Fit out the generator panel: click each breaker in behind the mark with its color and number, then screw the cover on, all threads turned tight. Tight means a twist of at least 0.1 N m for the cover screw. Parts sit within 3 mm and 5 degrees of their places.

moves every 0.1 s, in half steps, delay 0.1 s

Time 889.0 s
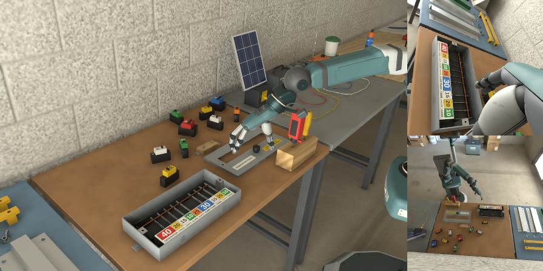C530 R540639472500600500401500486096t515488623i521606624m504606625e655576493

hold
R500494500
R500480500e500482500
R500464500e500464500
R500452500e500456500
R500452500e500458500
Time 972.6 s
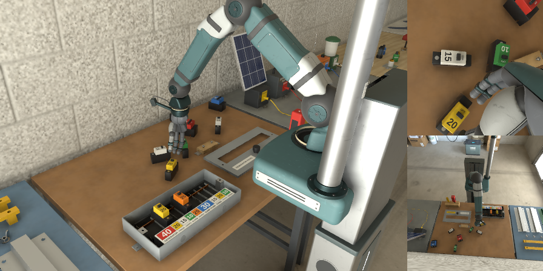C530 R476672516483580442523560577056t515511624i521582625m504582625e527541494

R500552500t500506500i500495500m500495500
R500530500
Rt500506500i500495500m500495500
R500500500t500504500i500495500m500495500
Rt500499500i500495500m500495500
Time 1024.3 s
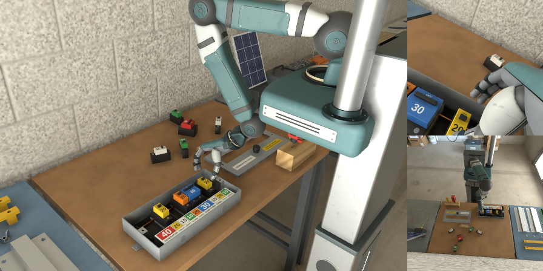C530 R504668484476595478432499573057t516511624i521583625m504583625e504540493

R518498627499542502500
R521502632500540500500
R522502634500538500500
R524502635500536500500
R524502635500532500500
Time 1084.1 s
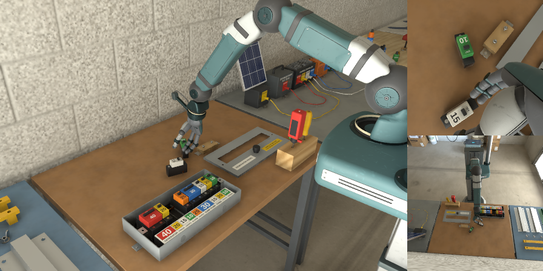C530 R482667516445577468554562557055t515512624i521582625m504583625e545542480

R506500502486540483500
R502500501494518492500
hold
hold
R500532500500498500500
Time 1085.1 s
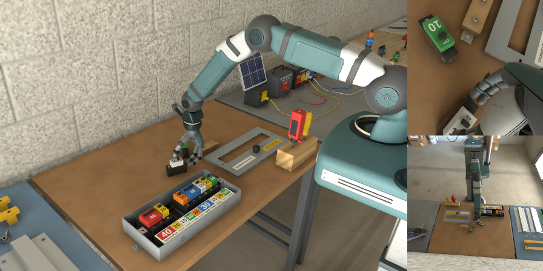C530 R484681517447580473572560535050t515514624i521580625m504580625e541556482

Rt500504500i500495500m500495500
Rt500499500i500495500m500495500
Ri500499500m500498500
Rt501504500i500498500
Rt501509499i500497499
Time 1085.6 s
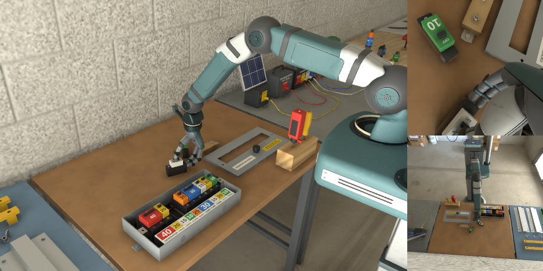C530 R484681517446580473572560535045t515515624i521575626m504575626e541557482

R499498502500496500500t501508499
R496500507500472500500t500508499i500495499m500498499
R490500514500446500500t500506499m500497499
R485500516500424500500
R479500515499410502500
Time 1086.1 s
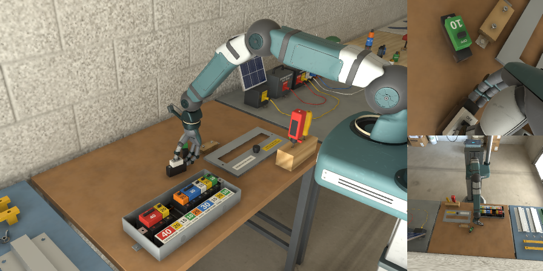C530 R483681518453580462563560549042t515518624i521575625m504575625e541559483

R475500513501406502500
R474500511499404502500
R472500504500404500500
R473500498500408500500
R478500496500424500500
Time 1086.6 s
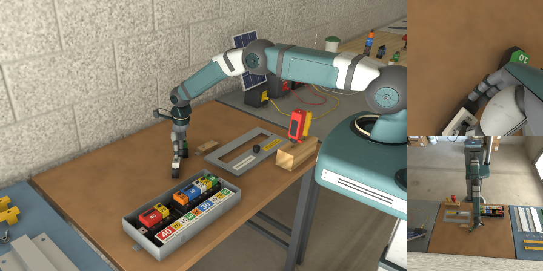C530 R477681520504580440496560580042t515518624i521574625m504575625e541572484

R485500495500444500500
R492500498500468500500
Rt500505500i500496500m500498500
Rt500502500i500499500m500499500
Rt500499500i500501500m500501500
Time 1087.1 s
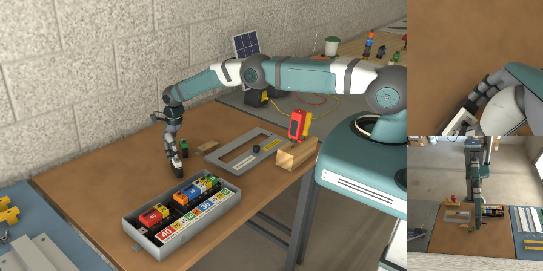C530 R475681519524580445468561573042t515518624i521574625m504575625e540582482

Rt500497500i500504500m500504500
Rt500495500i500505500m500506500
R500500500t500494500i500506500m500506500
Rt500496500
hold
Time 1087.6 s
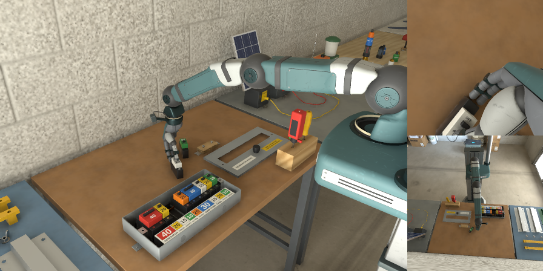C530 R475681519524580444469561573054t515512624i521580625m504581625e540582482

R500496500
R500474500
R500450500501500502500i500502500m500501500
R501444496509502513500
R507456492516506524500
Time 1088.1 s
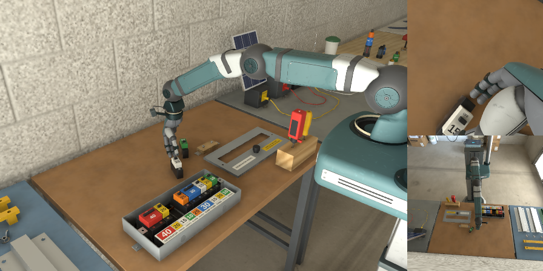C530 R475674519522581445468559574057t515511624i521583625m504583625e539575482

R513476485524510537500
R516496482531512549500
R519506479533512556500
R520508477533512558500
R516506480526510552500
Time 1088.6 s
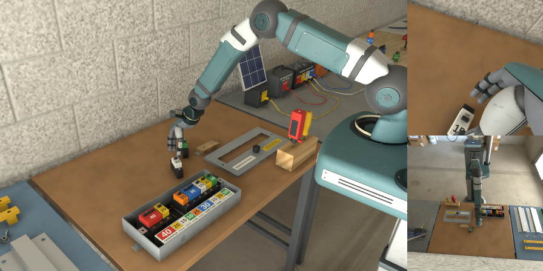C530 R477671516482593468459522589057t515511624i521583625m504583625e543546479

R513506485520508539500
R507506492511504524500
hold
hold
hold
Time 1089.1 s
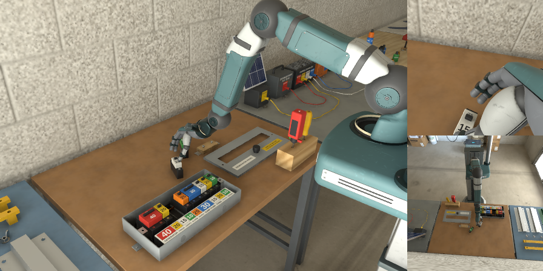C530 R479672514457589482461500592057t515511624i521583625m504583625e543545479

R501520498
R502536501
R500538500
R500530500t501506500i500495500m500495500
R502518501
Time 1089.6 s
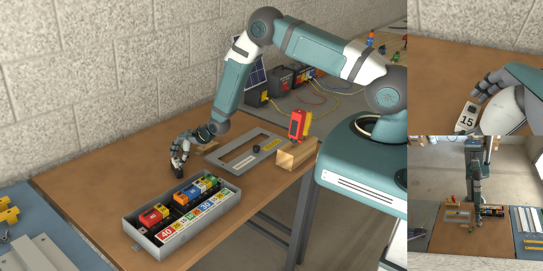C530 R479679514458589481460500592057t515511624i521583625m504583625e542551480

Ri500495500m500495500
Rt500504500i500495500m500495500
Rt500502500i500498500m500499500
Rt500511498i500493499m500496499
Rt501522495i499486497m500493498
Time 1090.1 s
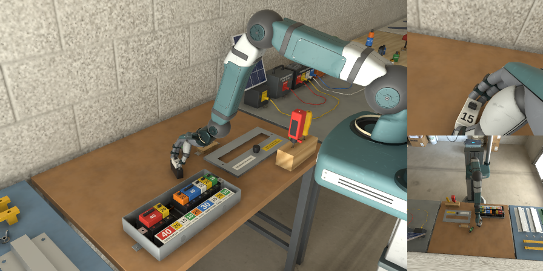C530 R479680514458589482461500592044t515518624i521576625m504577625e541553480

Rt502528493i499482496m500490498
R500494500t502526493
R500466500t503527493i500481496m500489498
R499434498
R499416483499498502500
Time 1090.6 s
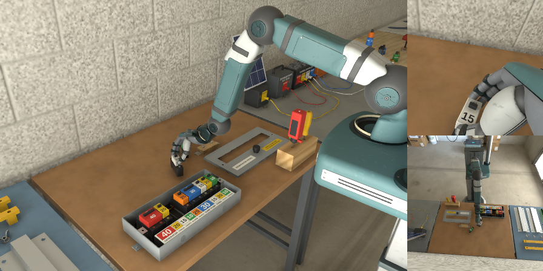C530 R479675514457589482461500592039t515520624i521574625m504575625e542550480

R499418462500494500500t503528492
R497436428500488500500
R494454396500482500500
R493464379500478500500
R494466375500478500500
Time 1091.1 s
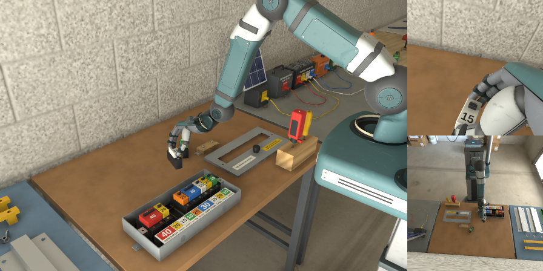C530 R478658496459589478451500587039t515520624i521574625m504574625e545532470

R493466377498478499500
R492466374498476499500
R492468372500474500500
R493476379500476500500
R494508402498480499500
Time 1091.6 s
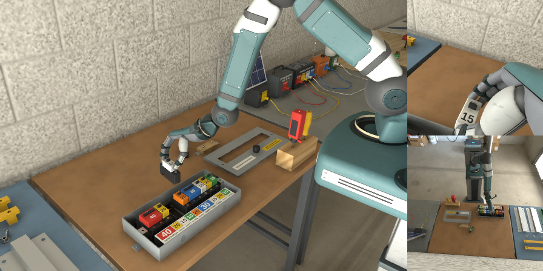C530 R477649464465589470434499575039t515520624i521574625m504574625e545522454

R494544431498486499500
R494564463
R498562485
R502538494
R501512498
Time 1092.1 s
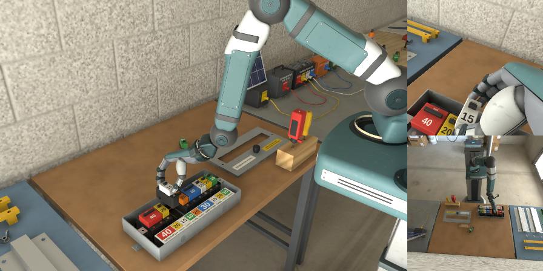C530 R477661451468589466428501569039t515520624i522574625m504574625e537530447

hold
hold
R501516502
R501532502
R499548502501498498500
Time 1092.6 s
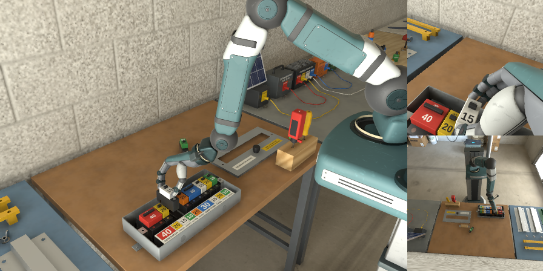C530 R477664451468588466428500569039t515520624i522574625m504574625e536532448

R500556500
R502548501500500500500
R501536502
R501528502
R502526501
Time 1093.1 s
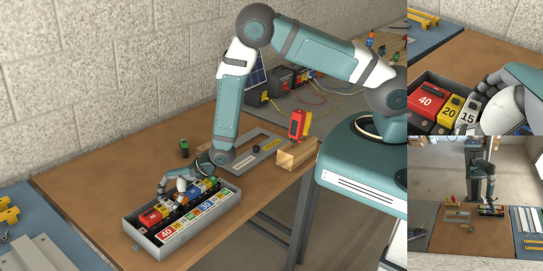C530 R477677451469589466427501569039t515520624i522574625m504574625e531543449

R500524500
R502532499
R502532499
R502528499
R502518499
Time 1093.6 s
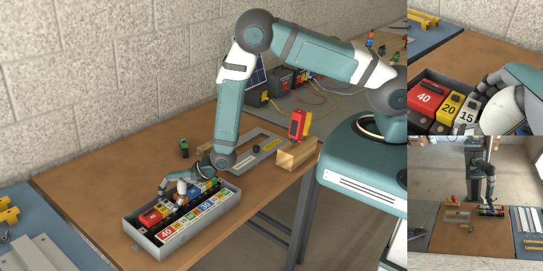C530 R476678452467588467427499569039t518519624i522573625m505573624e529547449

R501506498
R501498498
R501492498
R502492501
R502492501
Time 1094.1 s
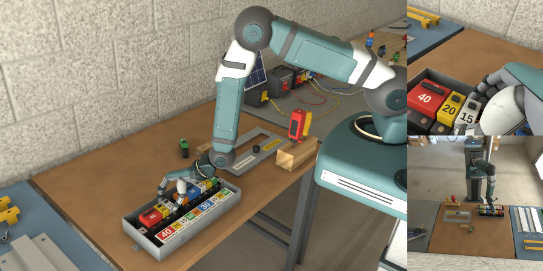C530 R477677452469589466427501569039t516519624i522573625m504574625e530545449

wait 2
R501496498t504540485i499475492m501486495
R501500498t503534489i499479494m500489496
Rt501512498i499493499m500496499
Rt500499500i500501500m500501500
Rt500497500i500503500m500503500
